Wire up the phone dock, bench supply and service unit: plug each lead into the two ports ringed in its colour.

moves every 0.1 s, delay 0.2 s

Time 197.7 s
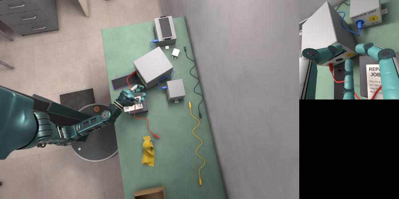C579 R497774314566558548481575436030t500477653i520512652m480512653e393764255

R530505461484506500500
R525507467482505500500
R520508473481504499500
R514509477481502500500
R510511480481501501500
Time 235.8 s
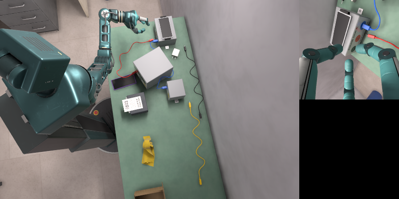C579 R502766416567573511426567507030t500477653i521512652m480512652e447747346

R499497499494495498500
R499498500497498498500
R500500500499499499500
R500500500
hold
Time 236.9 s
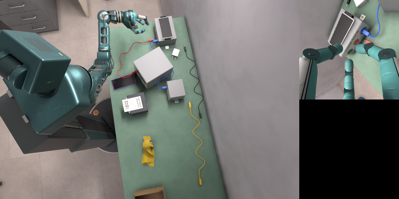C579 R501766415570571508430570491030t500477653i521512652m480512652e446750344

R500524500e500520500
R500521500e500520500
R500519500e500520501
R500520500e500520501
R500519500e500520501
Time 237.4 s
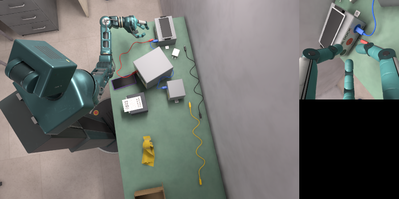C579 R501779415570571508430571491030t500477653i521512652m480512652e446761344

R500519500e500520501
R500519500e500520501
R500520500e500520500
R500519500e500520500
R500520499e500520500
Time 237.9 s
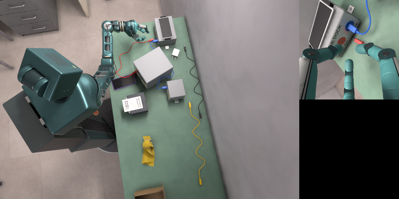C579 R501789415570571508430570491030t500477653i521512652m480512652e446772344

R500520499e500520500
R500518500e500519501
R500513500e500519502
R500506500e500512502
hold
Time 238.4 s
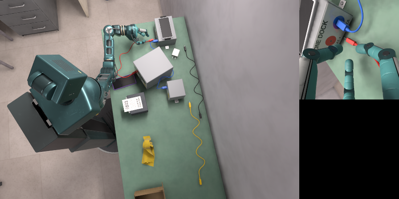C579 R501800415570571508430571491030t500477653i521512652m480512652e446783344

hold
hold
hold
R507504500500498500500i499500500
R513507501500496500500
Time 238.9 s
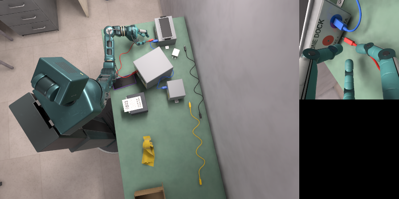C579 R501801415570571508430570491030t500477653i521512652m480512652e446786344

R517509501500495500500
R517509501500494500500
R516509501500494500500
R513509501500495500500
R509509501
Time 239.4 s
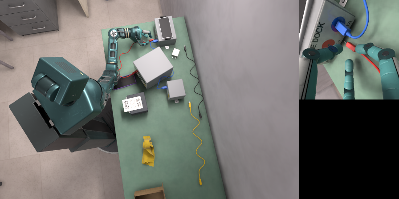C579 R507805416569571513430570486029t500477653i520511652m480512652e449788341

R505508501
R503508501
R503508501
Ri500500501
R502507500
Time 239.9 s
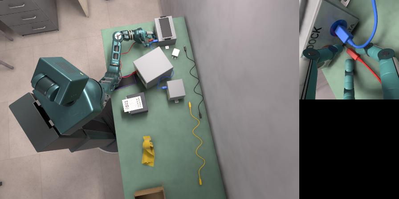C579 R512809416569571516431571483028t500477653i519511652m481511652e451789339

Ri502501502m498501502
hold
Rt500504500i500500502m499500502
Rt500506499i498499501m502499501
R502508500t500506500i497498501m503498501
Rt500506500i497498501m503498501
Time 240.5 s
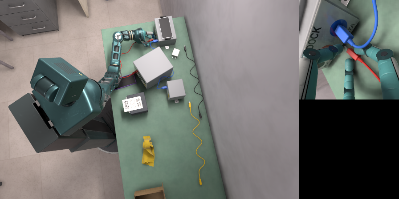C579 R512809417569571517431571484024t500479653i517510652m482510652e451789340

Rt500505500i497498501m502499501
Rt500501500i501501501m499501501
Rt500508496i490495495m509495495
Rt500517490i479488486m521488486
Rt500524485i471483477m529483478
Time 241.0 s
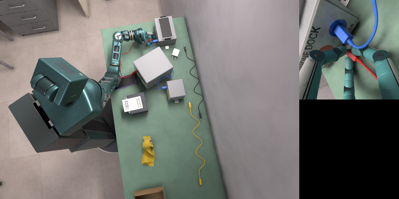C579 R512809417569571516431571484013t500486653i513507652m486508652e451789340

Rt500520486i469482473m531482474
Rt500514490i468482473m531482474
Rt500512492
R500506499i467481470m533482471
Rt500513491i465481467m534481468
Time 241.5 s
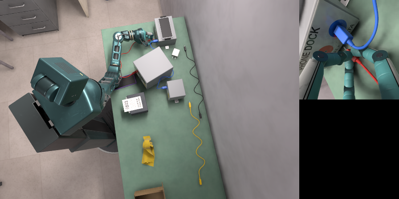C579 R512810417569570516431571484001t500499645i511506651m489506650e451789339

Ri465481466m535481468
Ri464481466m535481467
Ri464481466m536481467
Ri463481465m536481466
Ri463481464m537481465
Rt500513492i463481464m537481465
Ri463481464m537481465
R499505500t500512492i463481464m537482465
R494501503i463482464m537482465
R489496506t500511493i463482465m537482466
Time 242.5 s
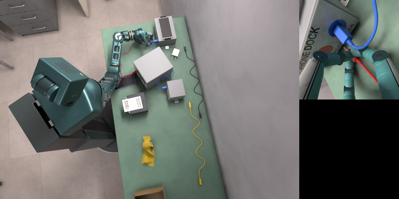C579 R512810417569570517432571484001t500499645i511506650m489506650e451789339

R487489510i463482465m537483466
R488483511t500510494i463483465m537483466
R491483510t500509495i463483466m536484468
R494486508t500508496i464484468m535485470
R497492505500499500500t500506497i465485470m534485471
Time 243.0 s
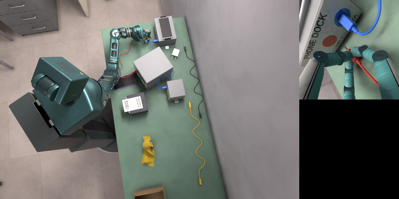C579 R508806420569571516431571483001t500499645i511506650m489506650e449787343

R499497502t500505497i466486471m534486472
Rt500503498i468487473m532487474
Rt500501500i469488475m531488476
R500500500t500500501i470488476m530489477
R501500500501502498500i469488475m530489477
